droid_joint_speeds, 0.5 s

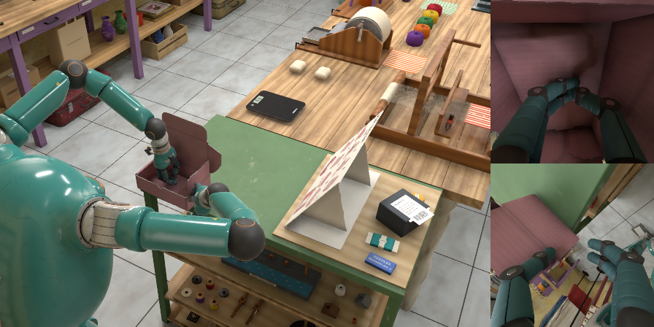R joints 69 92 -72 129 -82 27 3, 412 -177 903, 27 63 -73, -65 -44 -62, 48, tips 0 -34 145, 12 31 147, -12 31 147. L joints 124 31 -116 92 -74 45 77, 495 -16 866, 14 -11 -98, 99 -1 14, 0, tips 0 0 141, 12 3 143, -12 0 144. Torso joints 453. Base. Camera -493 -967 2057, 65 42 -63, 56 -83 2

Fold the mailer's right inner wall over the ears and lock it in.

[0.19, -0.09, 0.12, -0.08, -0.03, 0.32, -0.46, 0.60, 0.000, 0.002, -0.001, 0.000, 0.000, 0.000, 0.000, 0.000, 0.000, 0.00, 0.00, 0.00, 0.00, 0.00, 0.00, 0.00, 1.00, 0.000, 0.000, 0.000, 0.000, 0.000, 0.000, 0.000, 0.000, 0.000, 0.000, 0.000, 0.000, 0.000]
